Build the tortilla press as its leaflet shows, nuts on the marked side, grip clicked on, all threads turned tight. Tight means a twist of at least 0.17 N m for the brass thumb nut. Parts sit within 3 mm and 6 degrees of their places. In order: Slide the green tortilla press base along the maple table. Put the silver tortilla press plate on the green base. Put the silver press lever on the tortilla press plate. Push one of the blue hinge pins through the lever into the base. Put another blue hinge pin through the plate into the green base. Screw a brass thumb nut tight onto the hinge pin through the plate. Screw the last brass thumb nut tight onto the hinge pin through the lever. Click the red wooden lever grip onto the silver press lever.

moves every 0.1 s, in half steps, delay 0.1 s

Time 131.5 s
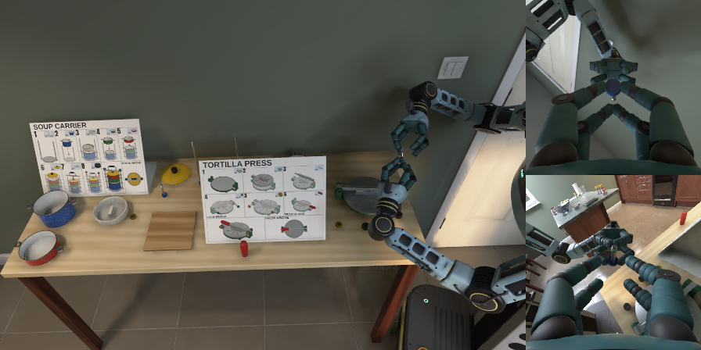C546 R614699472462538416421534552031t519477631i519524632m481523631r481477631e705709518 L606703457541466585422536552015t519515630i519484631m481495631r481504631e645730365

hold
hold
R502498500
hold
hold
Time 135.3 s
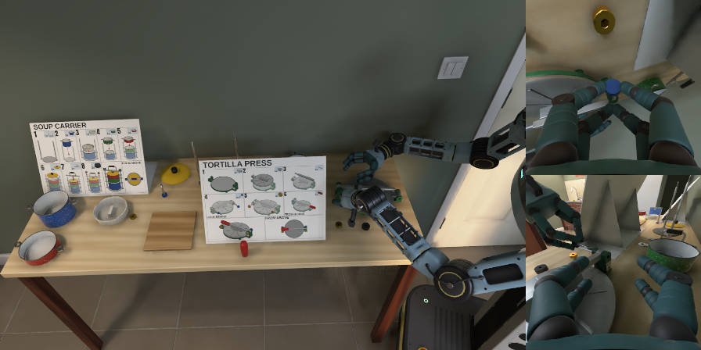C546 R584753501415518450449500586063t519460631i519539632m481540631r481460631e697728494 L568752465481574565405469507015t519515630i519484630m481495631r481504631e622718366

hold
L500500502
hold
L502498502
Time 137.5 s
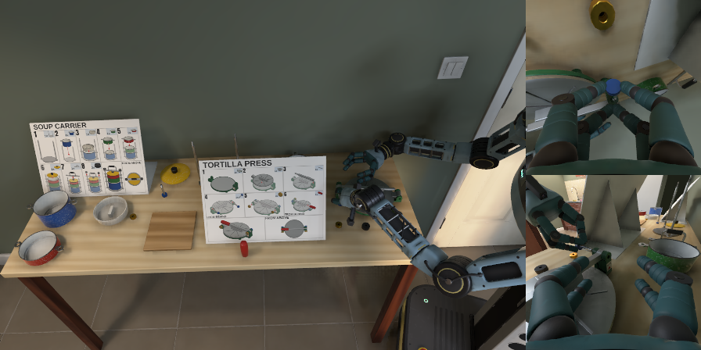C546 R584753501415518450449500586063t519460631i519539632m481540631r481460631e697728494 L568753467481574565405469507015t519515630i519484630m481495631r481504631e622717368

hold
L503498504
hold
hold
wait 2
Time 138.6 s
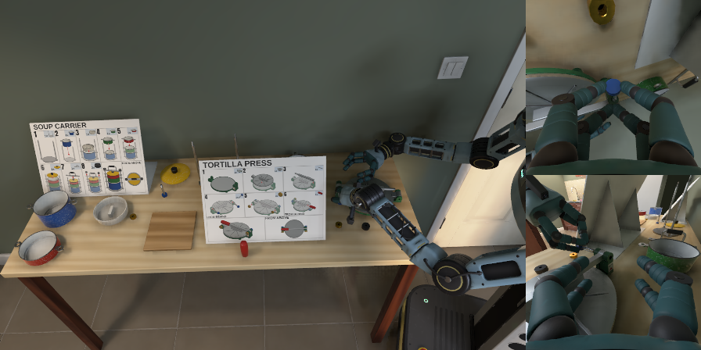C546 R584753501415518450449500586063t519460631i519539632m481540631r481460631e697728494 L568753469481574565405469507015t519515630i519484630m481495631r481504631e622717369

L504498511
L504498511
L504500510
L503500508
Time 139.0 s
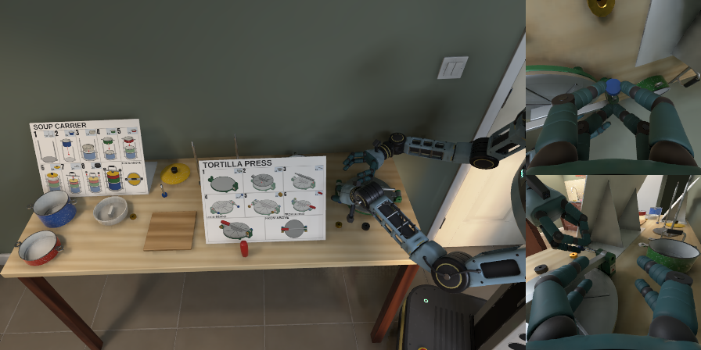C546 R584753501415518450449500586063t519460631i519539632m481540631r481460631e697728494 L568753470481574565405469507015t519515630i519484630m481495631r481504631e622716371

hold
hold
L502498502
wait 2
L502498500
L500498500500502500500
L498500502500506500500
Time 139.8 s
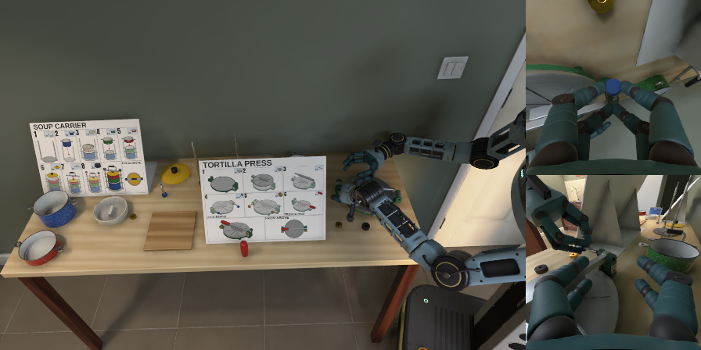C546 R584753501415518450449500586063t519460631i519539632m481540631r481460631e697728494 L568753471481574565405469507015t519515630i519484630m481495631r481504631e622716372

L495500505500510500500
L495498509502512500500
L497498509502510500500
L499498506
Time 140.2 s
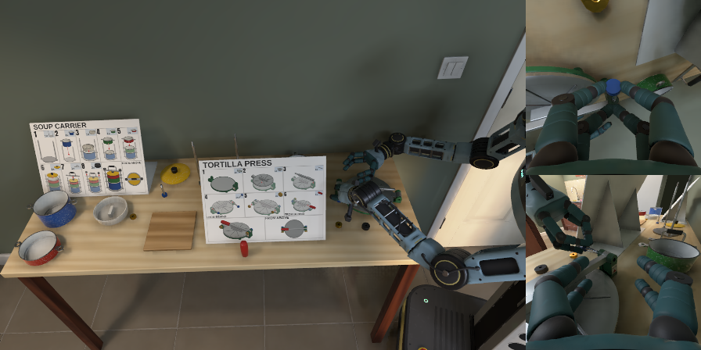C546 R584753501415518450449500586063t519460631i519539632m481540631r481460631e697728494 L568753472483574565406469511015t519515630i519484630m481495631r481504631e621715373

L501498504
R502498498 L502498502500502502500
L504498501
hold
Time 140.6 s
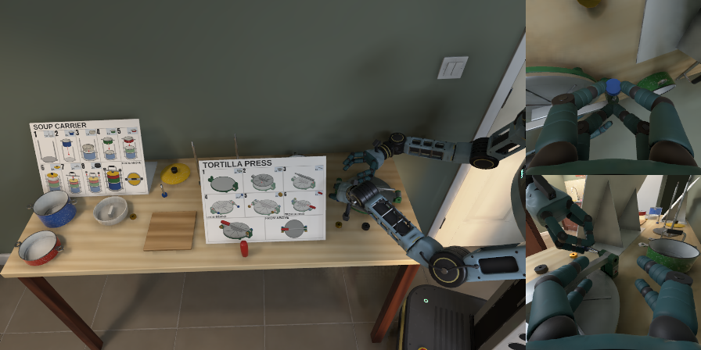C546 R584753501415518450449500586063t519460631i519539632m481540631r481460631e697728494 L567753472485573566406469513015t519515630i519484630m481495631r481504631e620714373

L502500502
L503500504
L501500504
hold
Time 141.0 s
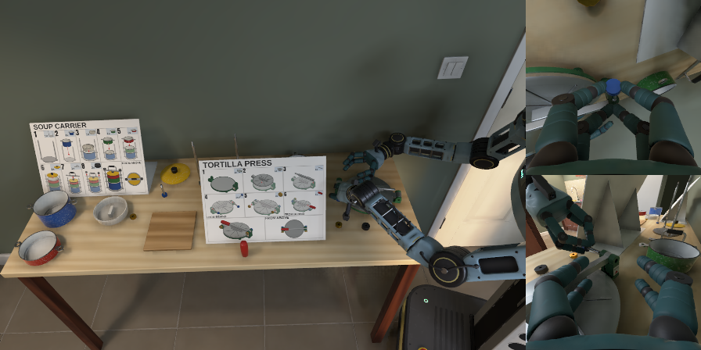C546 R584753501415518450449500586063t519460631i519539632m481540631r481460631e697728494 L567753473485573566406469514015t519515630i519484630m481495631r481504631e620714374

L498498502
hold
L500496502
L504498501
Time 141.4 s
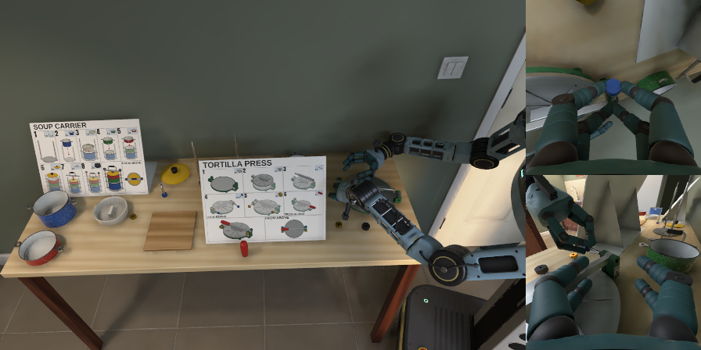C546 R584753501415518450449500586063t519460631i519539632m481540631r481460631e697728494 L567753473485573566406469514015t519515630i519484630m481495631r481504631e620713374

L506498501
hold
L502500502
L503500504
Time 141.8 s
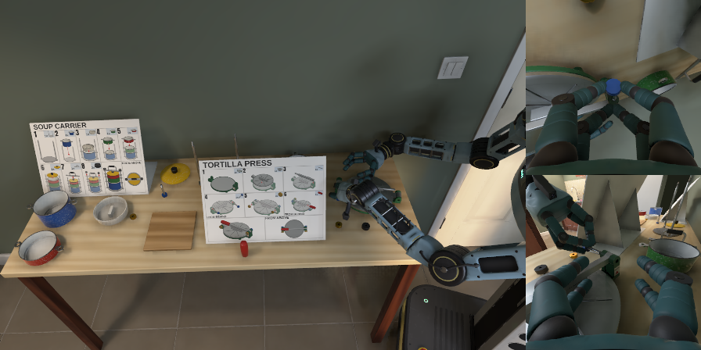C546 R584753501415518450449500586063t519460631i519539632m481540631r481460631e697728494 L567753473485573566406469514015t519515630i519484630m481495631r481504631e620713374

hold
L503498506
hold
hold
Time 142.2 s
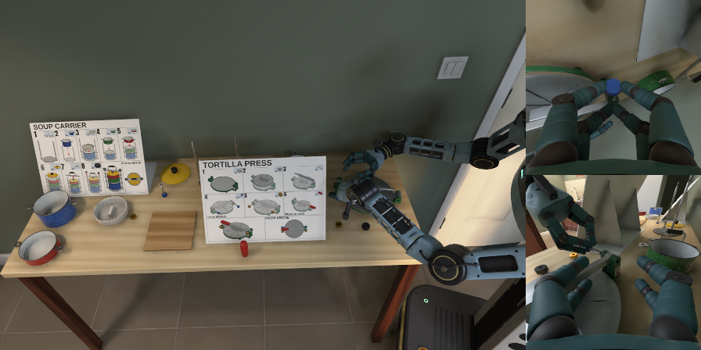C546 R584753501415518450449500586063t519460631i519539632m481540631r481460631e697728494 L567753474485573566406468514015t519515630i519484630m481495631r481504631e620713375

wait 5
L502500500500502500500
L500500502500506500500t499476488i501540471
L497498507500510500500
L497498509500512500500
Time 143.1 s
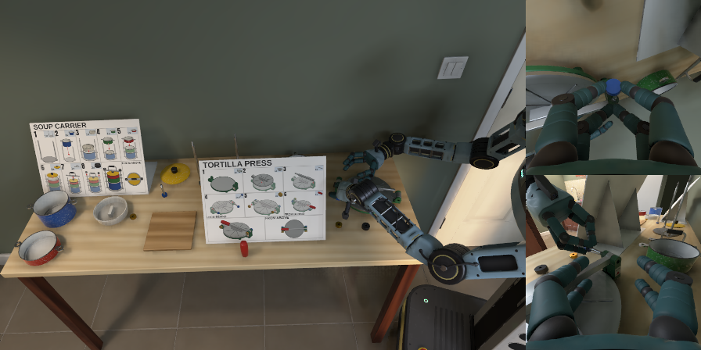C546 R584753501415518450449500586063t519460631i519539632m481540631r481460631e697728494 L567753474485574566406468514015t519515630i519484630m481495631r481504631e620713375

L498498511502510500500
hold
L501498504500504500500
L505496503
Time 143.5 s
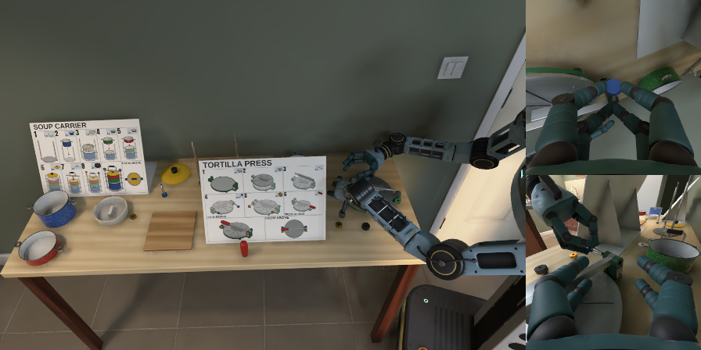C546 R584753501415518450449500586063t519460631i519539632m481540631r481460631e697728494 L567754475489573567407469519015t519515630i519485630m481495631r481504631e619711377

hold
hold
L504500501
hold
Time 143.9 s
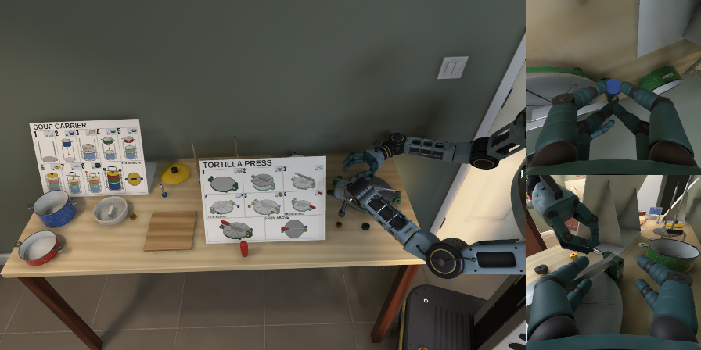C546 R584753501415518450449500586063t519460631i519539632m481540631r481460631e697728494 L567753476490574567407469520015t519515630i519485630m481495631r481504631e619710378

L503500504
L501500504
hold
L500498502
L502496502
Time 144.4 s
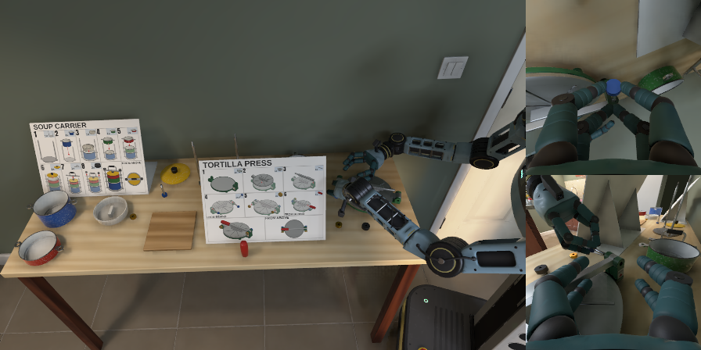C546 R584753501415518450449500586063t519460631i519539632m481540631r481460631e697728494 L566754476490574567407469520015t519515630i519485630m481495631r481504631e619710378

L506496501
hold
L506500501
L504500501
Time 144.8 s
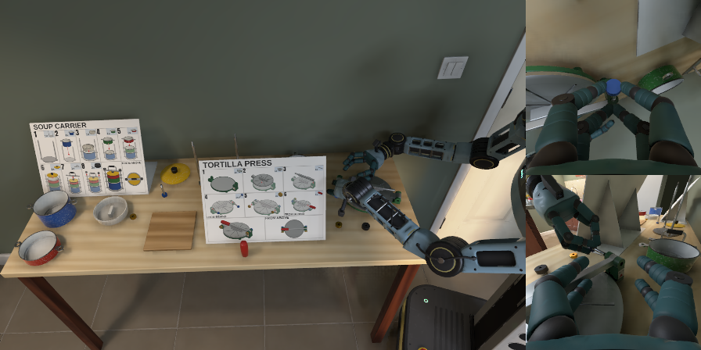C546 R584753501415518450449500586063t519460631i519539632m481540631r481460631e697728494 L567753476490574567407469520015t519515630i519485630m481495631r481504631e619710378

hold
L503500504
hold
L505498505
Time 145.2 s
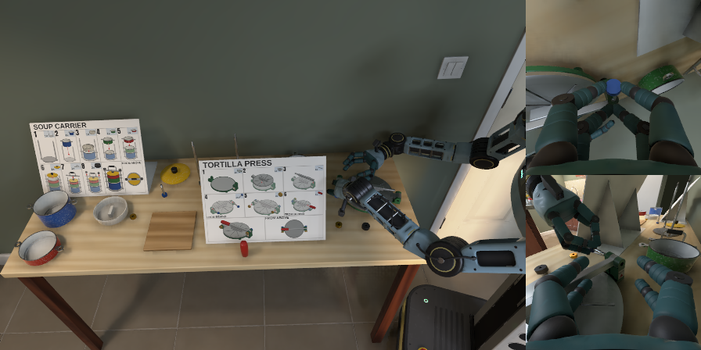C546 R584753501415518450449500586063t519460631i519539632m481540631r481460631e697728494 L567753477490574567407469520015t519515630i519485630m481495631r481504631e619710378

hold
hold
hold
hold
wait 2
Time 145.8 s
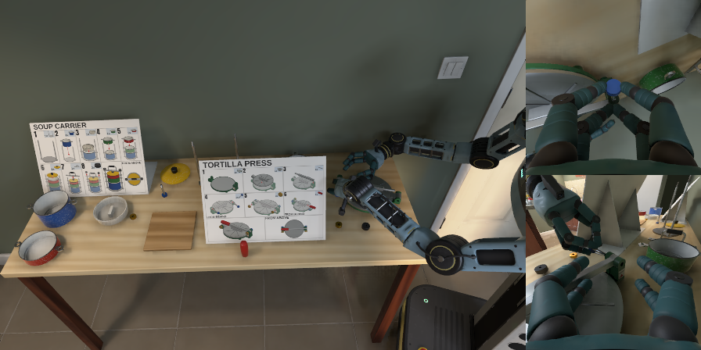C546 R584753501415518450449500586063t519460631i519539632m481540631r481460631e697728494 L567753478490574567407469520015t518515630i519485630m481495631r481504631e619710379

L499500496
L499500496500502500500
L498498498500506500500
L498496502502508500500
L497496505502510500500
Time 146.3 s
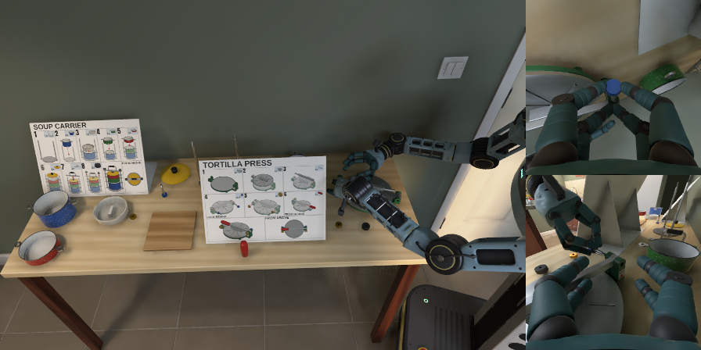C546 R584753501415518450449500586063t519460631i519539632m481540631r481460631e697728494 L567754478491574567408469522015t518515630i519485630m481495631r481504631e619709379

L497498507500510500500
L499498504
hold
L502496500
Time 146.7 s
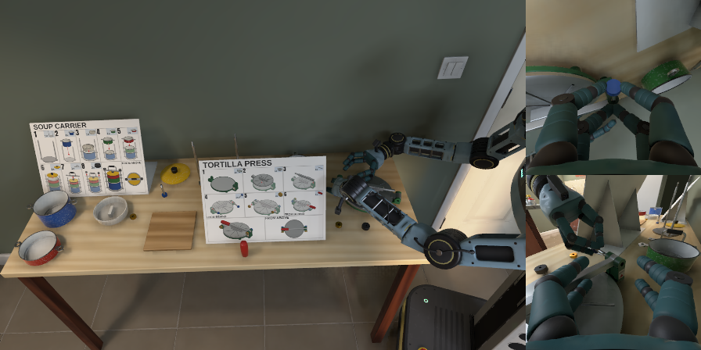C546 R584753501415518450449500586063t519460631i519539632m481540631r481460631e697728494 L566754479494574567409469526015t518515630i519485630m481495631r481504631e618707382

L504496497
L506498497
hold
L502500500
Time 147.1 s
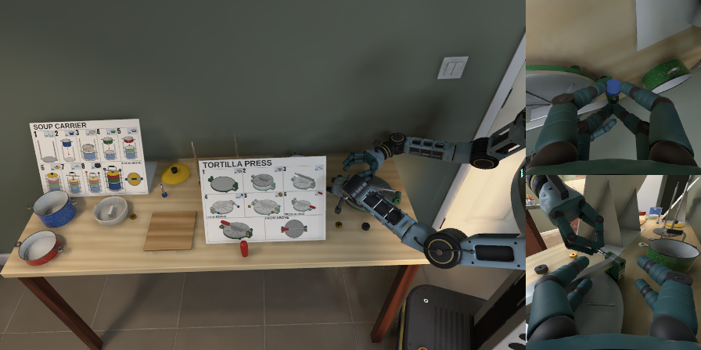C546 R584753501415518450449500586063t519460631i519539632m481540631r481460631e697728494 L567753479495574567409469527015t518515630i519485630m481495631r481504631e618706382

L500500500
L498498500
L498498500
L500496500
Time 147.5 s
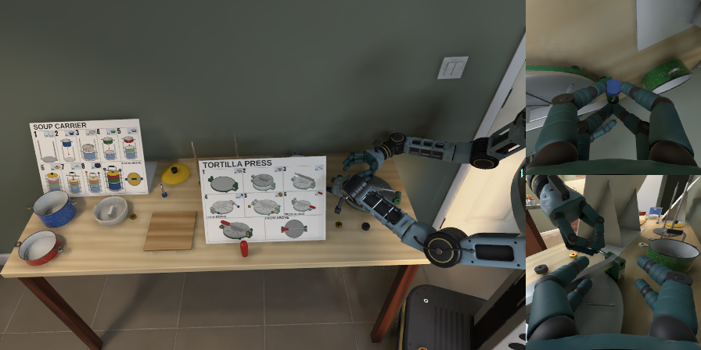C546 R584753501415518450449500586063t519460631i519539632m481540631r481460631e697728494 L566754479495574567409469527015t518515630i519485630m481495631r481504631e618706383

hold
L504496497
L506496497
hold
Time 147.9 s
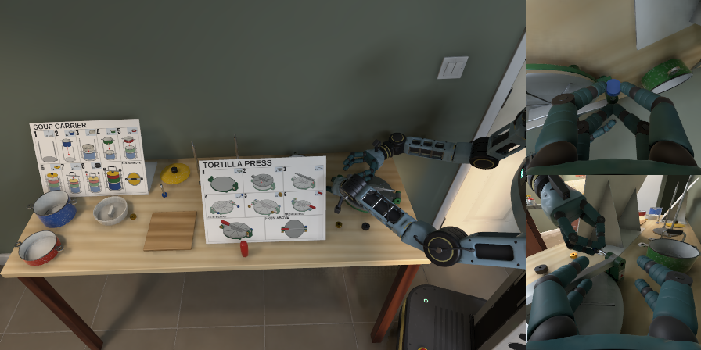C546 R584753501415518450449500586063t519460631i519539632m481540631r481460631e697728494 L566753480495574567409469527015t518515630i519485630m481495631r481504631e618706383

L504498499
hold
L502498502
L502498502
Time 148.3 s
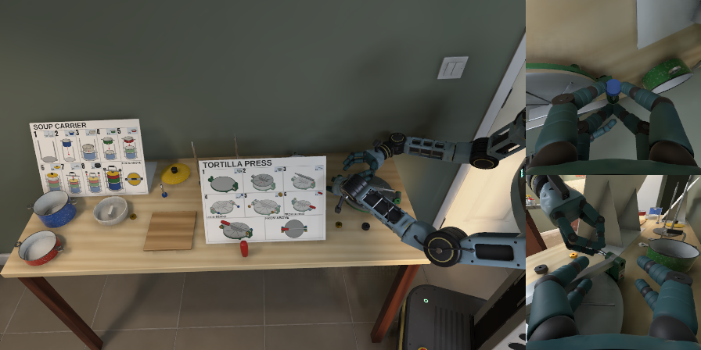C546 R584753501415518450449500586063t519460631i519539632m481540631r481460631e697728494 L567753480494574567409469527015t518515630i519485630m481495631r481504631e618706383

L502498502
hold
hold
hold
hold
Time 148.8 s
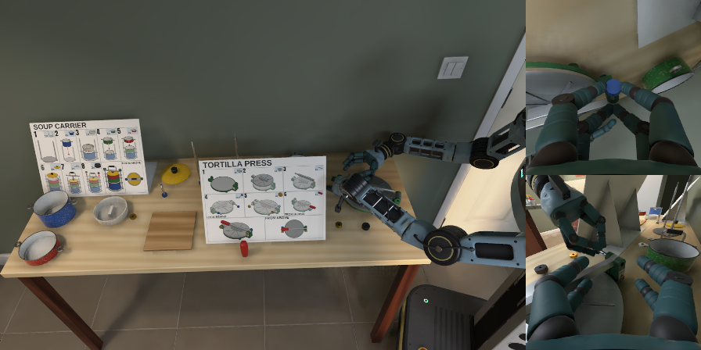C546 R584753501415518450449500586063t519460631i519539632m481540631r481460631e697728494 L567753481495574567409469527015t518515630i519485630m481495631r481504631e618706384

hold
L501498496
hold
Li499540470
L502498500
L505498503
L505498507
L505498507
L505496505
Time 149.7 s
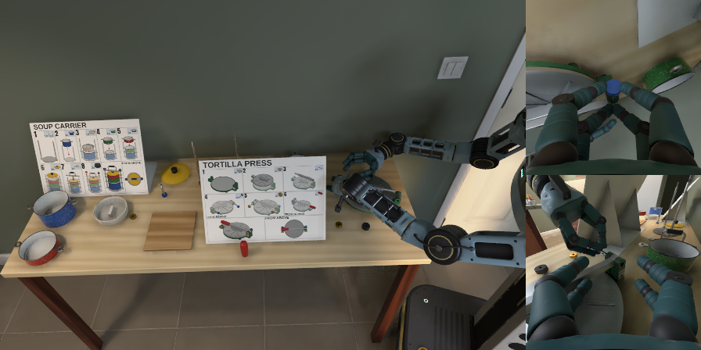C546 R584753501415518450449500586063t519460631i519539632m481540631r481460631e697728494 L567754481495574567409469527015t518516630i519485630m481495631r481504631e618705384

L503496504
hold
L504498499
hold
